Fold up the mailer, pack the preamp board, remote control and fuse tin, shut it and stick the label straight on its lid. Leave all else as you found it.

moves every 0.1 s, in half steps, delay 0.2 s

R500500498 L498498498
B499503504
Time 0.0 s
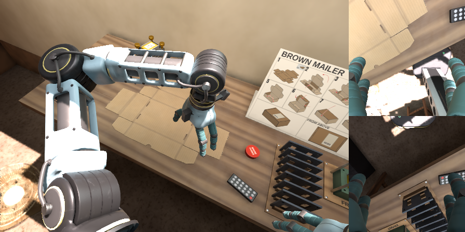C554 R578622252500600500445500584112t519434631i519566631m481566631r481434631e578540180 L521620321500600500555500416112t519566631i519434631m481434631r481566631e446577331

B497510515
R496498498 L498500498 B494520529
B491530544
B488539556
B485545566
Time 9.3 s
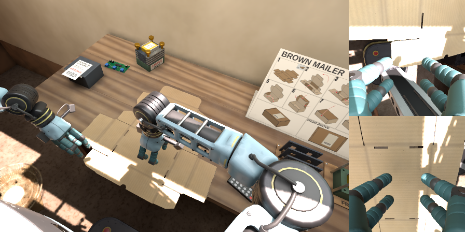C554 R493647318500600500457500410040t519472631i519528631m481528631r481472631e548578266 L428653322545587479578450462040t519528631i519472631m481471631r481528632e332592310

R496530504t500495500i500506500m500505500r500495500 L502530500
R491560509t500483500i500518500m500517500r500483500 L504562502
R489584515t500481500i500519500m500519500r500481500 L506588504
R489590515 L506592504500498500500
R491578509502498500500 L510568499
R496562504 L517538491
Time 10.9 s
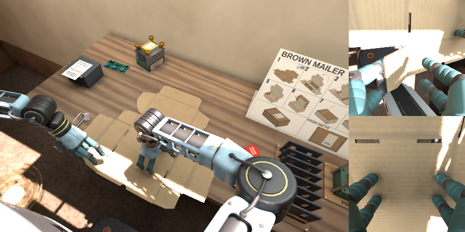C554 R490667321500600500457500409079t519452631i519548631m481548631r481452631e544588272 L440657317545587479578450463041t519528631i519471631m481471632r481528632e343589324

L567484465
Ri500501500 L567502465
L563518467i500502500m500502500
L557532470
L546538476i500501500
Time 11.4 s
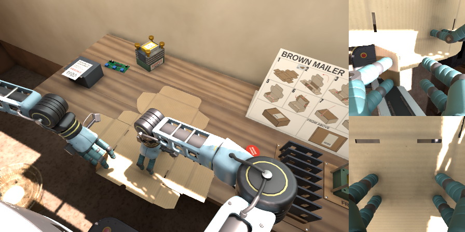C554 R490667321500600500457500410080t518452631i519548631m481548631r481452631e544588272 L453652312545587479579451463040t519528631i519472631m481472631r481528632e357586334

L536540481i500499500
Rt500499499 L523536486
Ri500501500 L513530491
L506520494m500499500
hold
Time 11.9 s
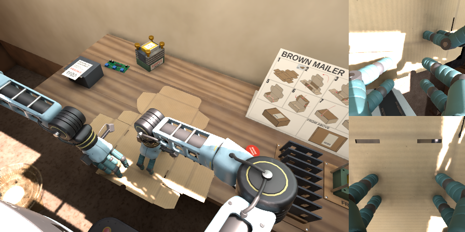C554 R490667321500600500457500410080t518452631i519548631m481548631r481452631e544588272 L462660308545587479578450463040t519528631i519472631m481473631r481528632e367589339

Rt500501501 Li500499501
hold
Ri500502500
L502502498i500498501
L498492500
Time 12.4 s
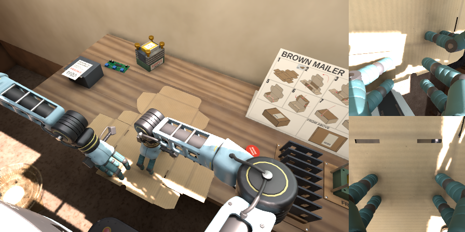C554 R490667321500600500457500409080t518452631i519548631m481548631r481452631e544588272 L462661307545587479578450463039t519528631i519473631m481472631r481528632e368590339

Rt501500500m500501500 L490474503
R500508496 L477456510i500498501
R500508496 L461442517i500498501
L446444524
L437452529
L439452541i500501499
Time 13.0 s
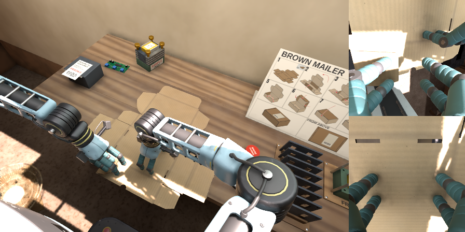C554 R490667321500600500458500409080t519452631i519548631m481548631r481451631e544588272 L457653310546587479578450463042t519528631i519471632m481472631r481528632e359587335

Rr500501500 L449446558
L465450584
L479468609
L490488630e508490505
Rt500501500m500501501 L493502638e523492516
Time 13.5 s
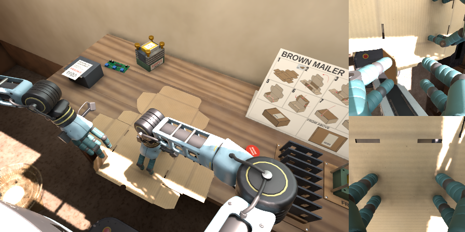C554 R490667321500600500458500409080t519452631i519548631m481548631r481451631e544588272 L447644323546586479578450463041t519528631i519472631m481472631r481528632e347586327

R500506496504502498500i500502501 L495506642
R500506494508502497500 L495510640
R500504494515502493500 L501522635
R499502492519500489500i500501500 L514542628
R499502492521500490500 L527564616
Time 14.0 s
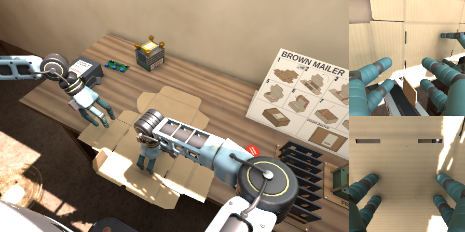C554 R490666321501600503457503410080t519452631i519548631m481548632r481452631e545588271 L445645352545586478578450463041t519528631i519472631m481472631r481528632e352586331

R499504492521500492500t499500500 L540580605
R498504494515500493500 L542582580
L537570543
Ri500501500m500500499 L533550509
R500508496504500498500 L539528485
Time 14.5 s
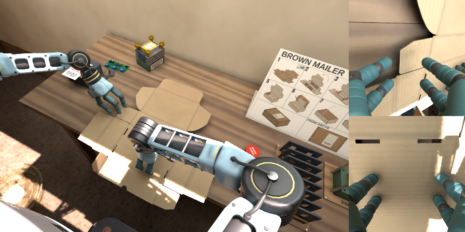C554 R490665320506599514458515411080t518452631i519548631m481548632r481452631e545586271 L452659372545586477578449463041t519528631i519472631m481472631r481528632e368592339

R500508498500500500500 L546508478e529498508
R502510500494500504500i500501500 L546494476e529492508
R504512502487500507500t501500500 L542480479
R504512502483500509500 L533466483
R504512502483500509500 L534456481
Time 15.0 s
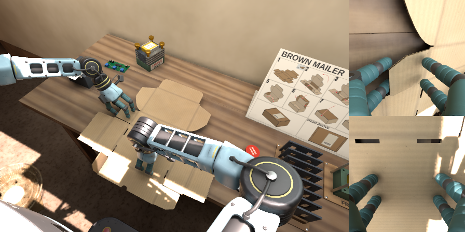C554 R490666320505599510458511410080t518452631i519548631m481549631r481452631e545586271 L460662369545587479578450463041t519528631i519472631m481471631r481528632e373592340

R502512500485500509500m500499501 L540448477m500502500
L550452474i500501500
Ri500500501r500499500 L559462471m500502500
L565478467
L567494465m500503500
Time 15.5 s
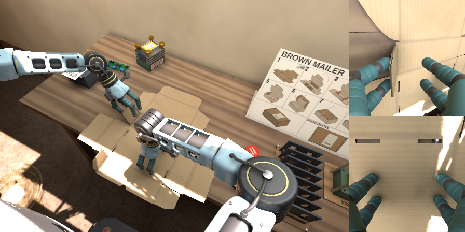C554 R490667321500600500457500410080t519452631i519548631m481549631r481452631e544588272 L469653365545587479578450463041t519528631i519471631m481471631r481528632e377588341

L565510465
L561524467i500502500
Rt499501500m500499500 L552536472i500501500
L540540479
L527540484e532514501
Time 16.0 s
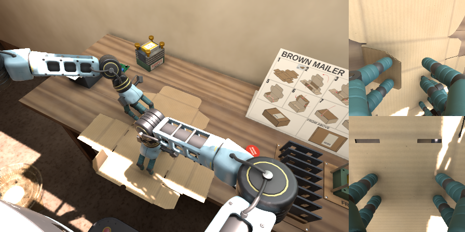C554 R490667321500600500457500410080t519452631i519548631m481548631r481452631e544588272 L481655359545587479578450463040t519528631i519472631m481472631r481528632e387589342

Rt500500501 L517534489
L506514494
L494484502m500499500
L477458510i500499500
L460444519
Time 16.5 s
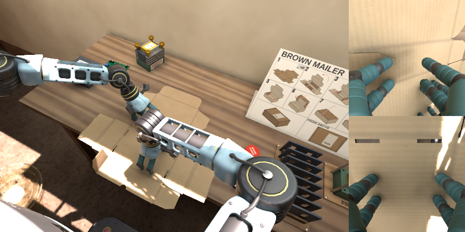C554 R490666321500600500457500410080t518452632i519548631m481548631r481452631e544588272 L485660357545587479578450463040t519528631i519472631m481473631r481528632e391591342

L446444524
Ri500501500 L437450529m500499500
R502494498 L442450527
R502470498t501500499 L454438522
R502456498 L471440512
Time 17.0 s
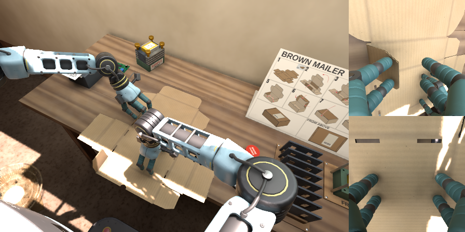C554 R490666321500600500458500409080t518452632i519548631m481548631r481452631e544588272 L475650362546587479578450463041t519528631i519472631m481472631r481528632e381586342

R500462496 L484456505
hold
hold
L500498498
hold
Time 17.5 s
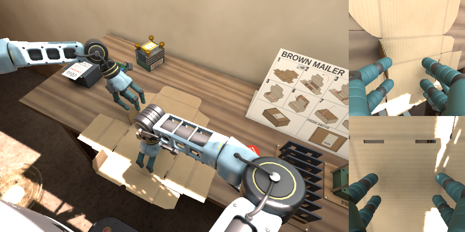C554 R490661321500600501457501410080t519452631i519548631m481548631r481452631e545586271 L471642364545587479578450463041t519528631i519472631m481472631r481528632e378584341

R500498498m500501500
hold
hold
R498498498
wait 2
R514496475495528510500t499513500i500489500m500489500r500512500e524498474 L507498464495466512500t500511500i500488500m500488500r500512499
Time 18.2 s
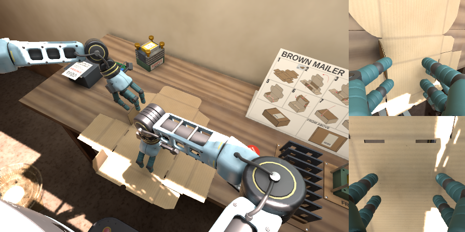C554 R490661321500600501457501410080t519452631i519548631m481548631r481452631e545586271 L471642364545587479578450463041t519528631i519472631m481472631r481528632e378584341

R530494450492558521500m500488500e549500442 L516496431492434525500t500520500i500480500m500480500r500520499
R542490429490580529500t500513500i500489500m500489500r500512500 L524494404489406535500
R547490419489588533500t500511500i500489500m500488500r500512500 L526496394487396537500e549416488
R549490420487590533500t500505500i500489500m500490500r500510500 L522510397487392537500
R546492421487590533500t500505500i500495500m500495500r500505500 L516526405487392537500r500502500
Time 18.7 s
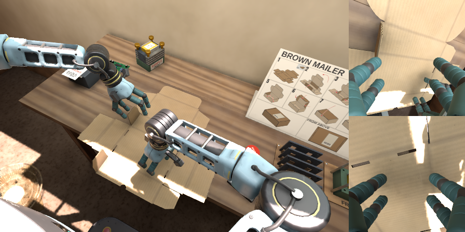C554 R495659312487599499429490431053t519467631i519536631m481536631r481465631e554586259 L474642352537592492593463503078t519547631i519454631m481454631r481546631e380574340

R544492423487590533500t500502500i500495500m500496500r500504500 L507548414487392539500
R544494423487590533500t500506499i500492498m500491498r500509498 L500564422487394539500
R544504421487590535500t500501500i500498500m500498500r500501500 L496582425487394539500
R545520419487590535500r500499500 L495590433487400535500
R545552419487590533500r500497501 L496586450492426527500
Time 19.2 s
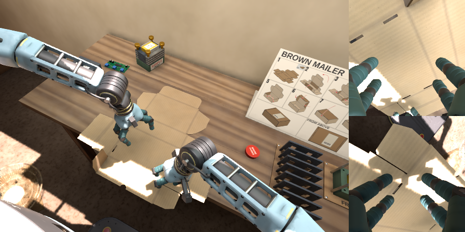C554 R505658297465593507407466488036t518474630i519526631m481526631r481475630e565590230 L476652334513599502570490570080t519548631i519452631m481453631r481548631e399564337

R540576423487584531500i500501500 L496574470495454516500
R520568447490560521500 L497554488
R498544474 L494540496
R472514504498512504500 L496524500
R456492519
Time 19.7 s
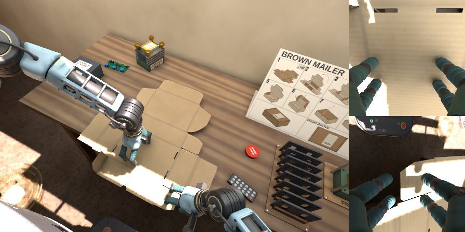C554 R511669284455587521421450536039t518473631i519528631m481528631r481473631e563594206 L475666328500600500543500590080t519548631i519452631m481453631r481548631e411570336

R454470520
R463452517
R469438514
R469430514e505480518
R463432517
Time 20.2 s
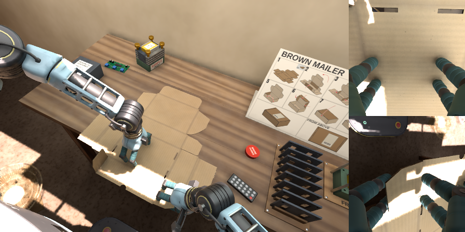C554 R504664287455587522422450537040t518472631i519528631m481528631r481471631e564594211 L475666328500600500543500590080t519548631i519452631m481452631r481548631e411570336

R452440522
R444454526
R437468529r500501499
R433486533
R431502533r500502499
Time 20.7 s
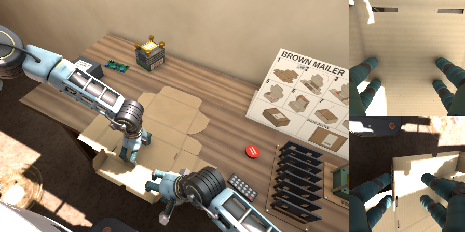C554 R495652292455587522422450537040t518472631i519528631m481528631r481471631e565590221 L475666328500600500543500590080t519548631i519452631m481452631r481548631e411570336

R433518531 Lm500499501r500499501
R440530527
R450538522 Li500500501
R465540517
R475536510t500501501r500500501
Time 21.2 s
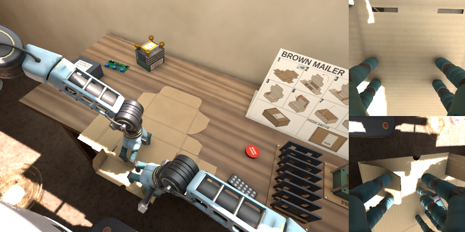C554 R482656298455587521422450537040t518472631i519528631m481528631r481472630e563591238 L475666328500600500543500590080t519548631i519452631m481452631r481548631e411570336

R486530505 Li500501500
R490518501
hold
R498504500r500499500 Lm500500499
Rt500499499 Lr500500499
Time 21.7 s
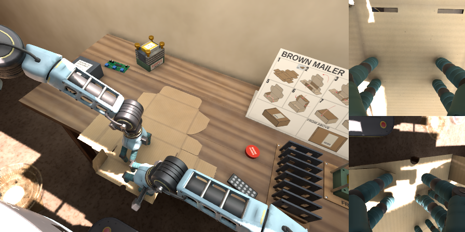C554 R479661299455586522422450537039t518473632i519528631m481528631r481473631e562594242 L475666328500600500543500590080t519548631i519452631m481452632r481548631e411570336

hold
hold
R504482496e503484492
R515462491r500497501 Lm500499500
R531444484
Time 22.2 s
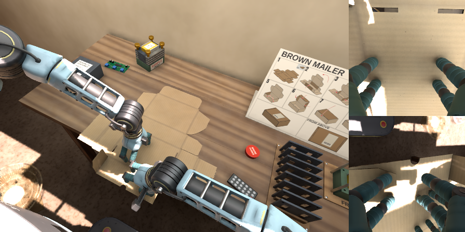C554 R479661299455586522422450537040t518472631i519528631m481528631r481473631e562593242 L475666328500600500543500590080t519548631i519452631m481452631r481548631e411570336

R546442476 Lr500500501
R557448470
R564454471
R573450488r500501500 Lm500500501
R581444510
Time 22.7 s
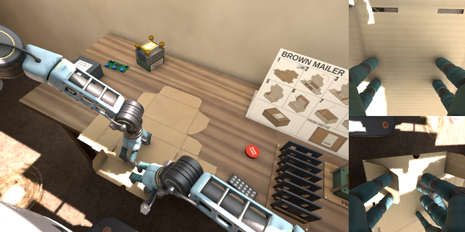C554 R488651294455586522422450537040t518472631i519528631m481528631r481471632e565589228 L475666328500600500543500590080t519548631i519452631m481452631r481548631e411570336

R595458540
R603478562 Lt500499500
R610496577
R614506581 L498508500502500500500
R616510583e498496546 L496506498506500498500
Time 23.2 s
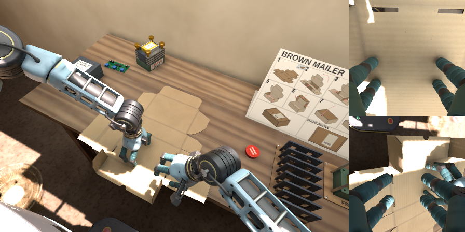C554 R508644302454586521422449537040t518472631i519528631m481528631r481472632e565588222 L475666328500600500543500590080t519548631i519452631m481452631r481548631e411570336

R612514585 L496504498512500495500e509480491
R599532588 L496502496517500491500
R585550593 L494502496521500490500
R567572596 L494502496519500491500r500500499
R549582592 L496502496517500493500
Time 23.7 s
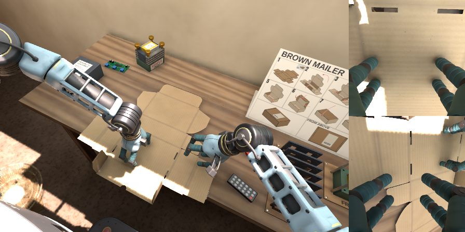C554 R529648320453586521422449537040t518472631i519528631m481528631r481472632e564589233 L475666328504600507542492590080t519548631i519452631m481451631r481548631e412566334

R525578570 L496504498512500495500m500501500
R499562544 Lt500501500
R474538528
R458516523
R452500522 L498508502496502502500
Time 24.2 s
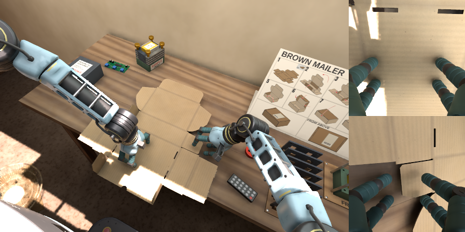C554 R534662333454586521422449537040t518472631i519528631m481528631r481472632e560595248 L475665327506599514542485590080t518548631i519452631m481452631r481548630e413563333

R454488520 L500510504490502505500r500500501
R461472517 L500512506483500509500m500501501
R467460515t500501500 L500512506481500509500
R463452517 L500512504483500507500
R454450520t500502500 L498510502488500505500r500501500
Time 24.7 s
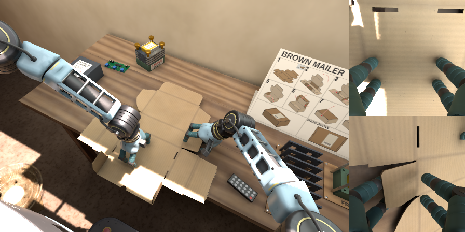C554 R526659337455586522422450537041t518471631i519528631m481528631r481472632e559593251 L475666328502600505543494590080t519549631i519452631m481452631r481548631e412567335

R442456525
R437466529r500501499 L498508500
R431486531 Lt500499500
R431502531 Lm500501500
R435518531
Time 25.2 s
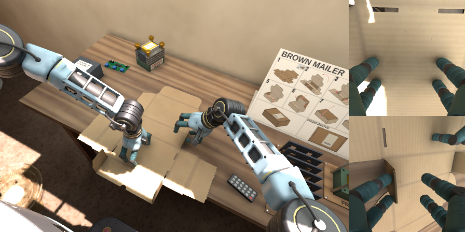C554 R515652342455586522422450537040t518472631i519528631m481528631r481471631e556590257 L475666328500600500543500590080t519549631i519452631m481452631r481548631e411569336

R442532527t500501500
R452540522r500501500
R463542515
R475536510 Lt500499500
R486526505500500498500
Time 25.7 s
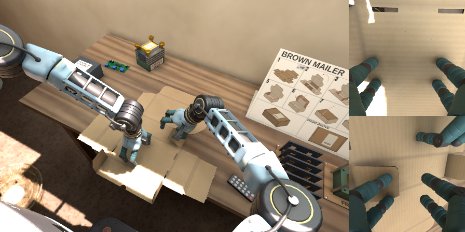C554 R504658348455586521422450537039t518472631i519528631m481528631r481472631e551593264 L475666328500600500543500590080t519549631i519452631m481452631r481548631e412569336

R498502500495500488500t500499500 Li500499500
R508476495490500475500 Li500499500
R520460481483500465500 Li500499500r500502500
R529458466481500458500e487432513 Li500500501
R532468446479500456500 Lt500499501i500500501
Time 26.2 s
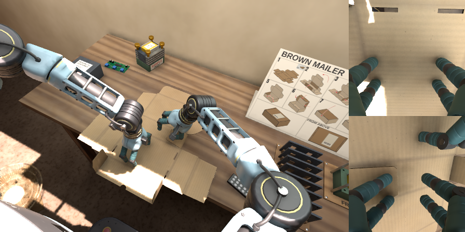C554 R504658347464592517417460539040t518472631i519528631m481528631r481473631e548590267 L475666328500600500543500590080t519548631i519452631m481452631r481548631e412569336

R531480434477500456500r500499500 Li500500501m500502500
R535494439479500460500 L498512500i500500499
R536504451483500467500 L498516500t500499500i500500499m500501500r500501500
R535508465486500475500 L498520500r500499500
R530508476489500481500 L498524500m500500501
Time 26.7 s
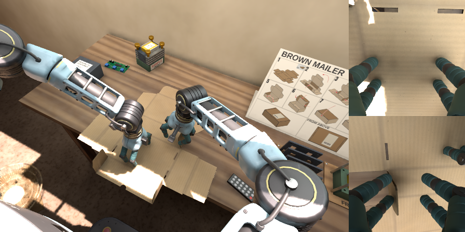C554 R511654336491599505410490542040t518472631i519528631m481528631r481472631e548579267 L475666328500600500543500590080t519548631i519452631m481452631r481549631e412569335

R519506487493500487500
L496524500i500501501m500500501
hold
hold
hold
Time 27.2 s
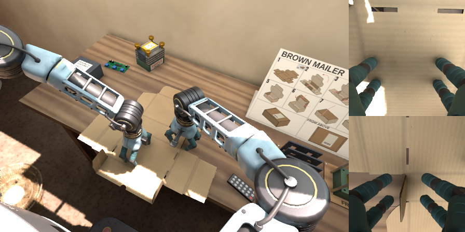C554 R516655333500600501410500543040t518472631i519528631m481528631r481472631e547578267 L475667328500600500543500591080t519548631i519451631m481452631r481549631e412569336

R500500500
Rm500490501r500509502 Lt500500501
Rm500482495r500518495 Lr500499501
Rm500482495r500518495 Li500502501m500501501r500498501
Rm500483494r500517494
Rm500484493r500516493
Rm500485492r500515493
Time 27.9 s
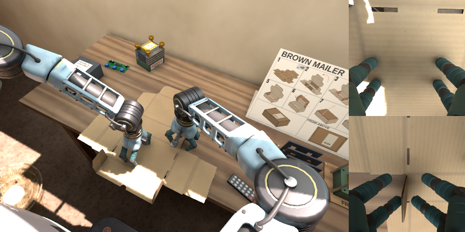C554 R516655333500600501410500543040t518472631i519528631m481510627r481489627e547578267 L475666328500600500543500591080t519548631i519452631m481452631r481549631e412569336

Rm500485491r500515491 Li500502501
Rm500485491r500515491
hold
Lm500500501r500497500
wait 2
Lt500501500i500503501
hold
R500500504
hold
R498502504 Lm500500501
hold
R500500504
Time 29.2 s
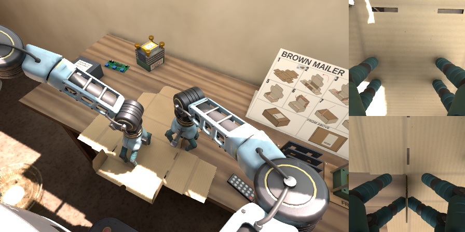C554 R516655333500600500410500543040t518472631i519528631m481507626r481493626e547578267 L475666328500600500542500591080t518548631i519452631m481452631r481548631e412570336

hold
hold
R496498496 Lt501501501
R493496487
R490494477 Lr500497501
R484494469498500502500 Li500503501m500500501
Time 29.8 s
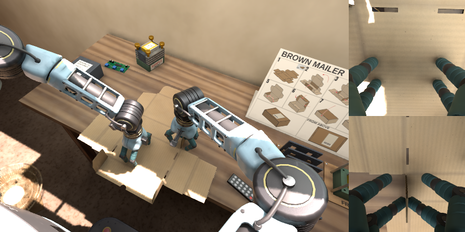C554 R515655333500600501410500543040t518472631i519528631m481507626r481493626e547577267 L475666328500600500542500591080t519548631i519452631m481452631r481548631e412569336

R481498464
R477502460
R477508456 L496526500
R478516454496500502500 Lt500501500i500504501
R479522456 Lr500499500
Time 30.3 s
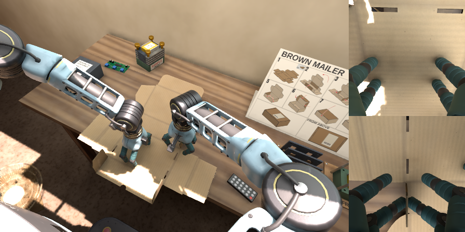C554 R512655327500600500410499543040t518472631i519528631m481507626r481493626e550576264 L475666328500600500543500590080t519548632i519451631m481452631r481547631e412569336

R479528460
R481532466 Lt500501500
R484534471496500502500
R488536475 Lt500501500
R490536479
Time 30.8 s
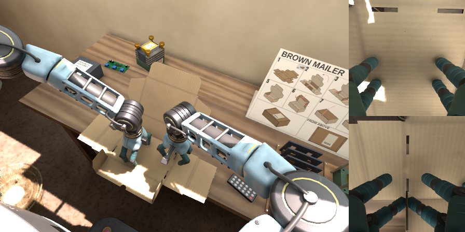C554 R509658319499600500410499543040t518472631i519528631m481506626r481493625e551577262 L475666328500600500543500590080t519548631i519452631m481452631r481548631e412570336

R493534485 Lm500499501
R495532490
R496536494 Li500504500
R498540498
R500534500 Lm500499500
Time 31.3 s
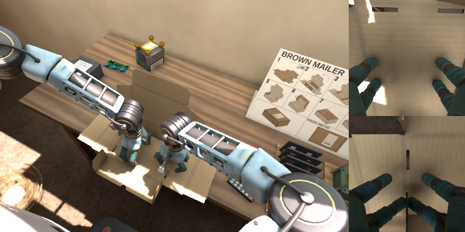C554 R507664315499600499410499543040t518472631i519528631m481506626r481493625e552579262 L475666328500600500543500590080t519548631i519452631m481453632r481548631e412570336

Re493502509 Lm500498500
hold
R502520502498500502500 Li500502501
hold
Lm500497501
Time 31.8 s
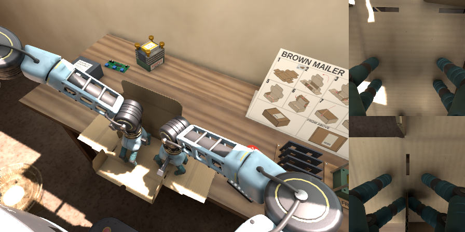C554 R506666315499600499410500543040t518471631i519528631m481506625r481493625e551579263 L475667328500600500543500590080t519549631i519453631m481453631r481549631e412570336

Lt500499501
L495510492502500498500m500496501r500497501
L490480473507500493500i500502501
L482466446515498485500t500498500m500495500
L476462418526498472500i500498500r500501500e497408460
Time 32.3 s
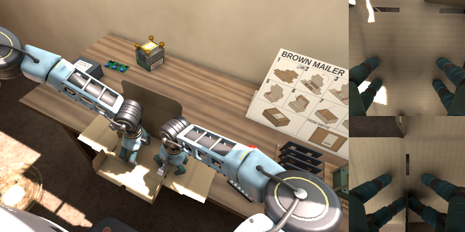C554 R506667315499600498410500543040t518471630i519528631m481506625r481493625e551579263 L474666326501600500542500591077t519549632i519456632m481453632r481547632e411569336

L472474395531496466500i500497499m500500499e519404443
L467490383533498463500m500502499e539422439
L469514391527496464500e558470454
L475546414520498470500e568526481
R502520502 L488556449512498479500e554562508
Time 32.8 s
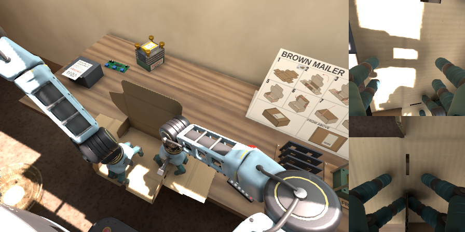C554 R506667315499600498410500543040t518471630i519528631m481506625r481493625e551579263 L469661307522595522538471588079t519548631i519452631m481451631r481547632e415553326

L503546486e526560520
L513518515e492540527
L519492536e466518529
L519470540e454500524
L517454537e453480512
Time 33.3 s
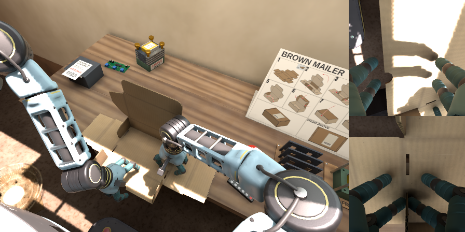C554 R506667315499600498410500543040t518471630i519528631m481506625r481493625e551579263 L470668303530591527534463587079t519548631i519452631m481452631r481548632e420562329

L515446533498500500500m500503501e456464502
L517444533494500502500m500507502
L521450536487502507500i500504501m500510502
L525456542481502511500i500506501m500512502
L529466544475504512500i500507502m500514502
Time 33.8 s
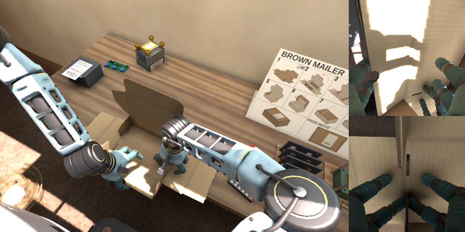C554 R507667315499600498410500543040t519471630i519528630m481506625r481493625e551579263 L472658310529593524536467587084t519548631i519447630m481444630r481548632e410557330

L530478547471504512500i500508501m500515502
L529490544469504514500i500508501m500516502
L523500538467504513500m500515501
L514512529468504520500
L504530520469504532500
